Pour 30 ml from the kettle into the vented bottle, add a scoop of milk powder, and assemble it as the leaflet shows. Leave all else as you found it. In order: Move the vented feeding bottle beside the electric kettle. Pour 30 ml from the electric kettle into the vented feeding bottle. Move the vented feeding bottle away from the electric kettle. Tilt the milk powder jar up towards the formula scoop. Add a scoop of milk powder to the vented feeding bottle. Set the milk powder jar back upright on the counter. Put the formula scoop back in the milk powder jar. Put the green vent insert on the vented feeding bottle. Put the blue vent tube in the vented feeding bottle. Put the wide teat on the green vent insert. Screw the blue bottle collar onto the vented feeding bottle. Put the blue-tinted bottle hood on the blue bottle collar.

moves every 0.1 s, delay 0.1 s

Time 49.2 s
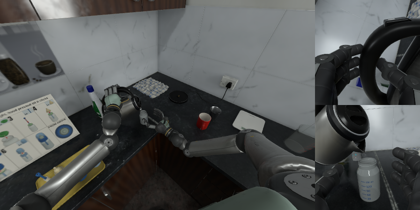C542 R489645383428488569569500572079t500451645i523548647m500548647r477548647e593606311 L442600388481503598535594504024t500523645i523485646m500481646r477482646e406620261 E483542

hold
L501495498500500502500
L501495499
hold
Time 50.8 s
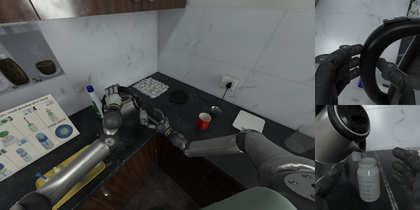C542 R489645383428488569569500572079t500451645i523548647m500548647r477548647e593606311 L442600388481503598532595503024t500523645i523485646m500481646r477482646e407620262 E483542

hold
hold
hold
hold
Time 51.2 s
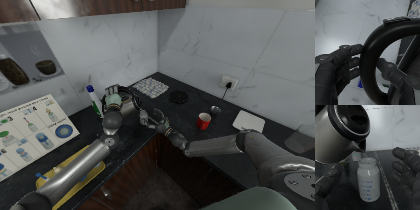C542 R489645383428488569569500572079t500451645i523548647m500548647r477548647e593606311 L442600388481503598532595504024t500523645i523485646m500481646r477482646e407620262 E483542

hold
L500497498500500502500
L500497499500500503500
hold
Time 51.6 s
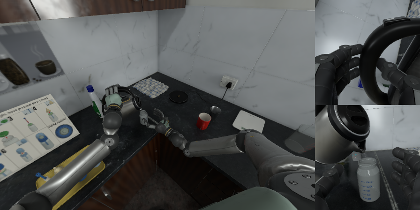C542 R489645383428488569569500572079t500451645i523548647m500548647r477548647e593606311 L442600388481503598531595503024t500523645i523485646m500481646r477482646e407620262 E483542

L500496498
hold
hold
hold
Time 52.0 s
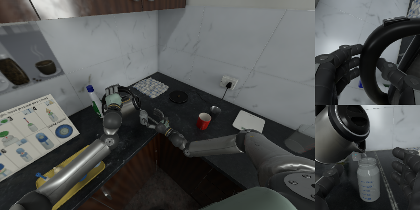C542 R489645383428488569569500572079t500451645i523548647m500548647r477548647e593606311 L442600388481503598531595503024t500523645i523485646m500481646r477482646e407619262 E483542

hold
hold
L501496498500500502500
L502495498
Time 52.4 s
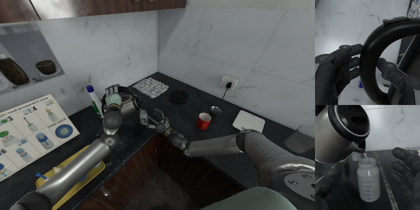C542 R489645383428488569569500572079t500451645i523548647m500548647r477548647e593606311 L443600388481503598530595503024t500523645i523485646m500482646r477482646e407619262 E483542

hold
hold
hold
hold
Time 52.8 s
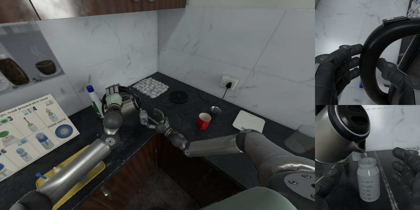C542 R489645383428488569569500572079t500451645i523548647m500548647r477548647e593606311 L443600388481503598529596503024t500523645i523485646m500481646r477482646e407619262 E483542

hold
hold
hold
hold
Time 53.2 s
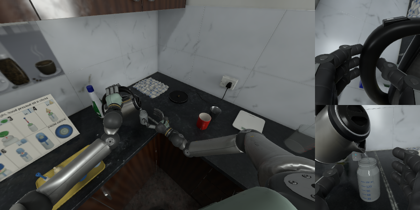C542 R489645383428488569569500572079t500451645i523548647m500548647r477548647e593606311 L443600388481503598530595503024t500523645i523485646m500481646r477482646e407619262 E483542

hold
hold
L501496499
hold
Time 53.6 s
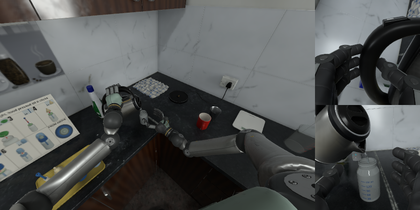C542 R489645383428488569569500572079t500451645i523548647m500548647r477548647e593606311 L443600389481503598530595503024t500523645i523485646m500481646r477482646e407619262 E483542

hold
Lt500465481i500514494m500517493
hold
hold
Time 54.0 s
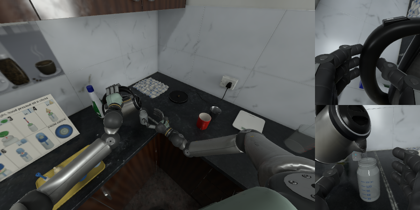C542 R489645383428488569569500572079t500451645i523548647m500548647r477548647e593606311 L443600389481503598530595503024t500523645i523485646m500482646r477482646e407619263 E483542

hold
hold
hold
hold
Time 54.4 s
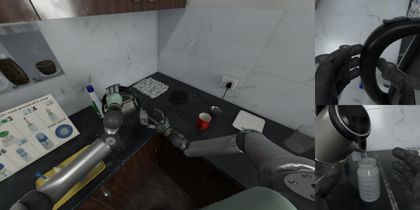C542 R489645383428488569569500572079t500451645i523548647m500548647r477548647e593606311 L443600389481503598530595503024t500523645i523485646m500482646r477483646e407619263 E483542

hold
hold
hold
hold
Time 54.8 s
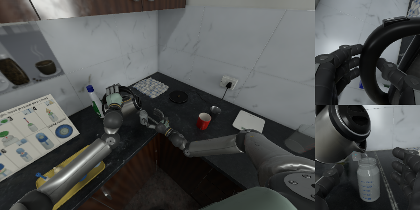C542 R489645383428488569569500572079t500451645i523548647m500548647r477548647e593606311 L443600389481503598530595503024t500523645i523485646m500482646r477483646e407619263 E483542

hold
L500496498500500502500
hold
L500496498501500502500
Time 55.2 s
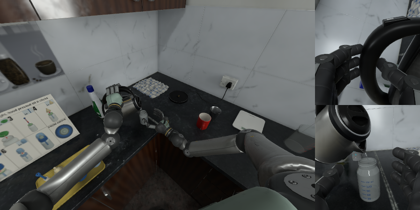C542 R489645383428488569569500572079t500451645i523548647m500548647r477548647e593606311 L443600389481503598529596503024t500523645i523485646m500482646r477483646e407619263 E483542

hold
hold
hold
hold
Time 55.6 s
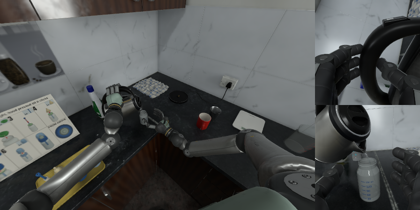C542 R489645383428488569569500572079t500451645i523548647m500548647r477548647e593606311 L443599389481502598528596503024t500523645i523485646m500482646r477483646e407619263 E483542

hold
L497497497500500497500
L493498497501500493500e497500497
L492498497501500492500e496500496
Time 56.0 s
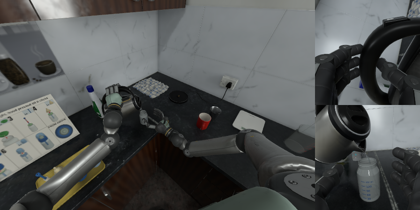C542 R489645383428488569569500572079t500451645i523548647m500548647r477548647e593606311 L442600389481503598533594504024t500523645i523485646m500482646r477483646e406619262 E483542

L493497498501500492500e497501497
L495495498
L499496498501500499500
L500496498
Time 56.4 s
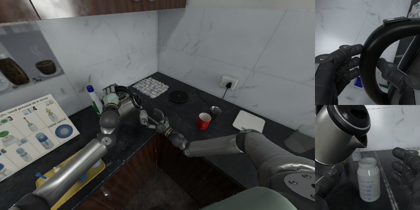C542 R489645383428488569569500572079t500451645i523548647m500548647r477548647e593606311 L440600389481504598541591504024t500523645i523485646m500482646r477482646e406620261 E483542

hold
hold
hold
hold
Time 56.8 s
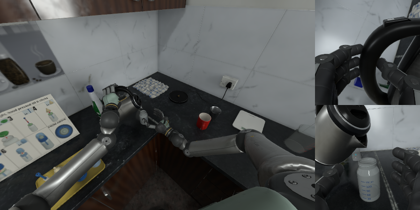C542 R489645383428488569569500572079t500451645i523548647m500548647r477548647e593606311 L440600389481504598541591504024t500523645i523485646m500482646r477482646e406620261 E483542

hold
hold
hold
hold
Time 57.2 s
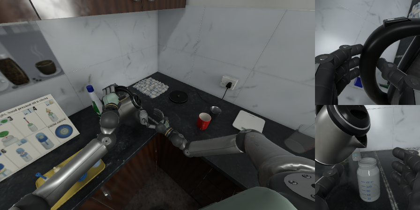C542 R489645383428488569569500572079t500451645i523548647m500548647r477548647e593606311 L440600389481504598540591504024t500523645i523485646m500482646r477482646e406620261 E483542

hold
hold
hold
hold
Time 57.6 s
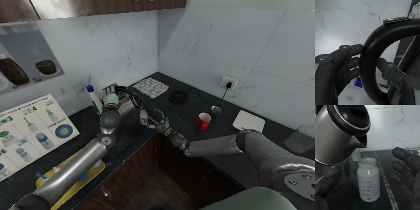C542 R489645383428488569569500572079t500451645i523548647m500548647r477548647e593606311 L440600389481504598540591504024t500523645i523485646m500482646r477482646e406620261 E483542

hold
hold
hold
L498496498501500496500
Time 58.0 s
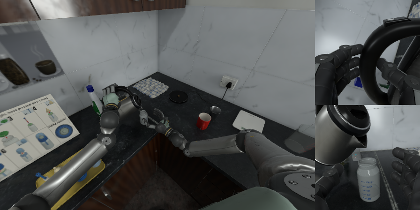C542 R489645383428488569569500572079t500451645i523548647m500548647r477548647e593606311 L440600389481504598540591504024t500523645i523485646m500482646r477482646e406620261 E483542

L495496498501500493500
L493496497501500490500t500464481i500513495m500516494
L491497497502500488500
L489497498502500487500
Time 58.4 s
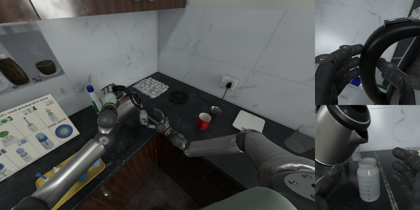C542 R489645383428488569569500572079t500451645i523548647m500548647r477548647e593606311 L437600388482505598553584506024t500523645i523485646m500481646r477482646e406621258 E483542

L488497498502500487500
L488497498502500487500
L488498498502500487500e496501494
L487497497502500487500
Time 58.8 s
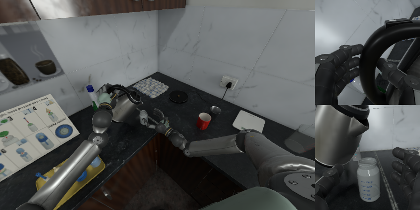C542 R489645383428488569569500572079t500451645i523548647m500548647r477548647e593606311 L431600389483506598568573508024t500523645i523486646m500481646r477481647e405623255 E483542

L486498497502500486500
L485499497502500485500i500511496r500519493
L483500496502500485500
L482501496502501486500
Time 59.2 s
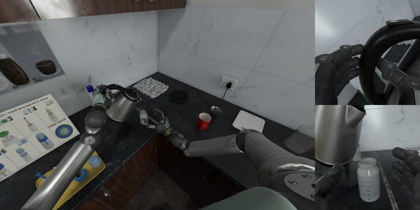C542 R489645383428488569569500572079t500451645i523548647m500548647r477548647e593606311 L426601388484507598580560509024t500523645i523486646m500481646r477481647e404624253 E483542

L482502496502501486500
L482504496502500485500
L484504497502500485500
L488505497502502485500e497501493
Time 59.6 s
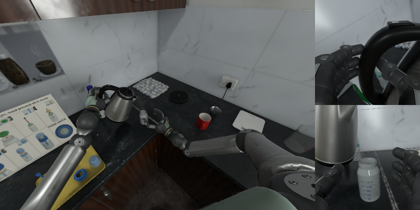C542 R489645383428488569569500572079t500451645i523548647m500548647r477548647e593606312 L418604387486508599590543510024t500523645i523486646m500481646r477480647e403626248 E483542

L492506496502504486500i500510496m500517493r500521491
L496508496501507487500
L499507497501509489500
L501506497501511490500
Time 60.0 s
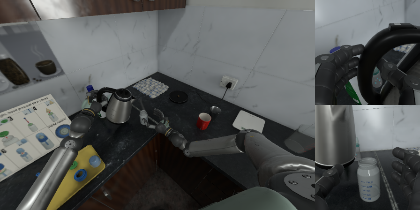C542 R489645383428488569569500572079t500451645i523548647m500548647r477548647e593606312 L415609387497508600596527501025t500523645i523487646m500480646r477478647e400626243 E483542

L502506497500511490500
L500506497499511490500i500509497m500518493r500524490
L501505497499511490500
L500505497499511490500
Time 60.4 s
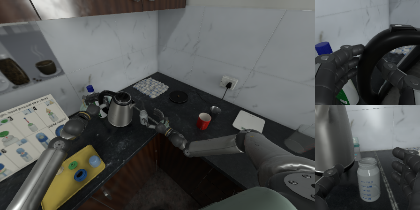C542 R489645383428488569569500572079t500451645i523548647m500548647r477548647e593606312 L416613386512509599597518486025t500523645i523487646m500480646r477477647e397624241 E483542

L501506498499511490500
L501506498498511490500
L501506497498511490500
L500505497498511490500
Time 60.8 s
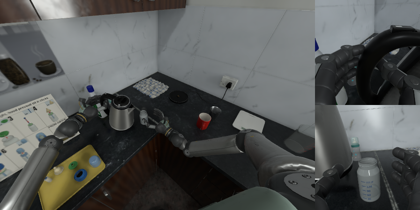C542 R489645383428488569569500572079t500451645i523548647m500548647r477548647e593606312 L417617386530508595595508470025t500522645i523487646m500480646r477476647e393622242 E483542

L501506497497511490500i500508497m500519493r500527490
L501505498496511491500
L501506498496511491500
L501505498496511490500
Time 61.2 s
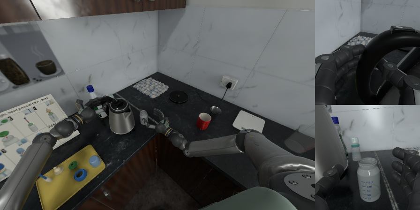C542 R489645383428488569569500572079t500451645i523548647m500548647r477548647e593606312 L417621385546508588589499454025t500522645i523487646m500480646r477476647e391618245 E483542

L502506498495511491500
L501506498494511491500
L501506498494511491500
L502505498494511491500
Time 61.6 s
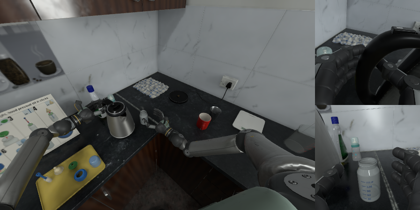C542 R489645383428488569569500572079t500451645i523548647m500548647r477548647e594606312 L418626385563507578578487438025t500522645i523487646m500479646r477475647e389611254 E483542

L501506498494510492500
L501508498494507493500
L501511497i500507498r500529489
L501512497495501496500
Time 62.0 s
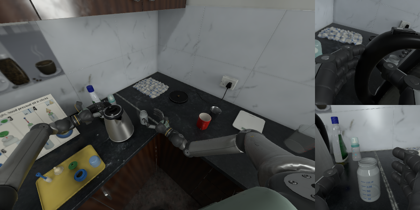C542 R490645383428488569569500572079t500451645i523548647m500548647r477548647e594606311 L419630385571507570570480431026t500522644i523487646m500479646r477475647e389605261 E483542

L501511498495500496500
L501504499
hold
hold
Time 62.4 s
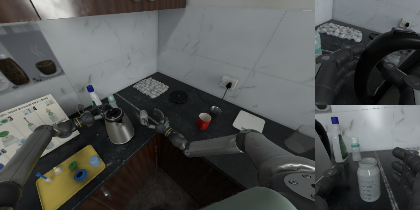C542 R490645383428488569569500572079t500451645i523548647m500548647r477548647e594606311 L419635385571507570570479432026t500522644i523487646m500479647r477474648e390605263 E483542

Lt500466482m500521492r500531488
L501496497496499497500
hold
L501498498496500496500
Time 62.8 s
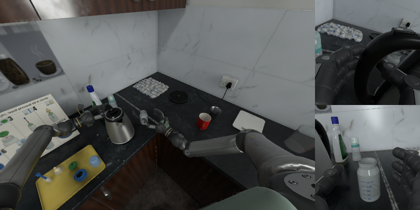C542 R490645383428488569569500572079t500451645i523548647m500548647r477548647e594606311 L419635385570508570570478432026t500522644i523487646m500479647r477474648e390606262 E483542

L501500499
L501501499
L501501498
L501501497
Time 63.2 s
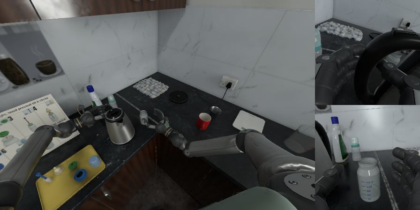C542 R489645383428488569569500572079t500451645i523548647m500548647r477548647e594606311 L419637385571508570570477432026t500522644i523487646m500479647r477474648e390605264 E483542

L501502497
L500502498
L501501499
L501503498
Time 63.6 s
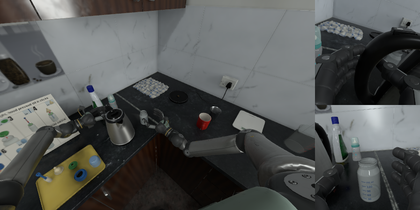C542 R489645383428488569569500572079t500451645i523548647m500548647r477548647e594606312 L419639385571508570570477432026t500522644i523487646m500479647r477474648e391605265 E483542

L501504497
L500497498497500497500
L501496497
L501497497
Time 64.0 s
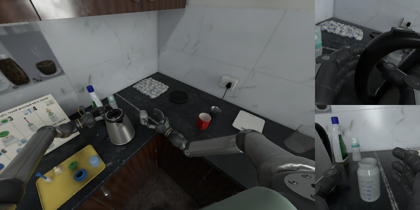C542 R489645383428488569569500572079t500451645i523548647m500548647r477548647e593606312 L418639385571508570570477432026t500522644i523487646m500479647r477474647e391605265 E483542

hold
hold
hold
L501497497
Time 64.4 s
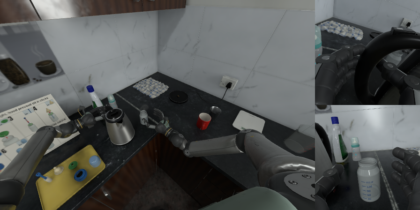C542 R489645383428488569569500572079t500451645i523548647m500548647r477548647e593606312 L418639385571508570570477432026t500522644i523487646m500479647r477474647e391605265 E483542

L501497496499501500500
L502498496500501502500
L501498497501500502500
L501499497502500502500
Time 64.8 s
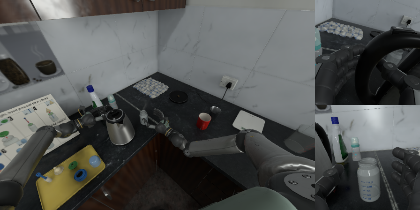C542 R489645383428488569569500572079t500451645i523548647m500548647r477548647e593606312 L419638385571509570570482431026t500522644i523487646m500479646r477475647e391605264 E483542

L500500497502500502500
L500500497502500503500
L500501496503501503500
L500501496503501503500
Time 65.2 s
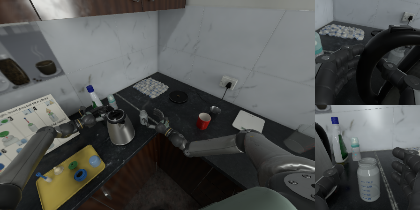C542 R489645383428487569569500572079t500451645i523548647m500548647r477548647e593606312 L419638385570509571571491430025t500522644i523486647m500479646r477477647e390606263 E483542

hold
L500501497500500500500
hold
hold
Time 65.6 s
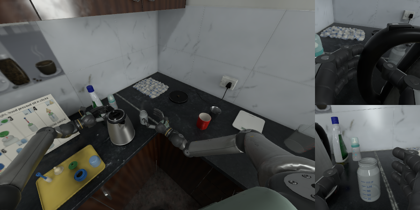C542 R489645383428488569569500572079t500451645i523548647m500548647r477548647e593606312 L419638385570509571572493430025t500522644i523486647m500480646r477478647e390606262 E483542

L500497498497500497500
hold
hold
hold
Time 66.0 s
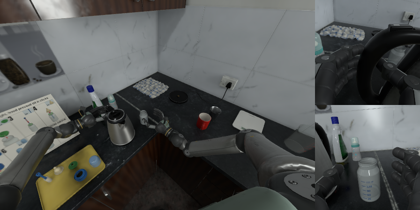C542 R489645383428488569569500572079t500451645i523548647m500548647r477548647e593606312 L419638384570509571572491431025t500522644i523486647m500480646r477477647e390606262 E483542

L500497498497500497500
hold
hold
L501497498
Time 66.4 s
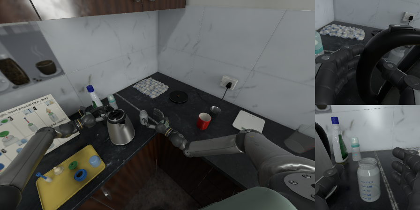C542 R489645383428488569569500572079t500451645i523548647m500548647r477548647e593606312 L419638384570509571572489431025t500522644i523487646m500480646r477477647e390606262 E483542

R500501499500500499500t500501500 L501499498502500501500t500475490i500506498m500514496r500520493
R497508502497500497500i500499500m500499500r500499500 Lt500492498i500502500m500504499r500506499
R494513504495500495500 Lt500501500i500500499m500499500r500499500
R496508503 Li500500499
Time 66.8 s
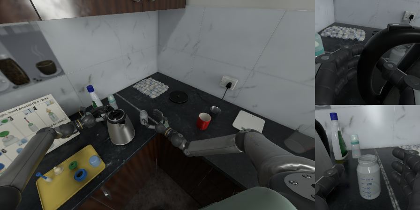C542 R488648384428492569569500572079t500451645i523548647m500548647r477547647e593606312 L419638385569509572572492431027t500523645i523485647m500479647r477476647e390607262 E483542

R499502500499500499500 Lt500501500i500499500r500499500
Li500499500m500499500r500499500
Lt500503500i500497500m500497500r500497500
Lt500507500i500490500m500492500r500493500
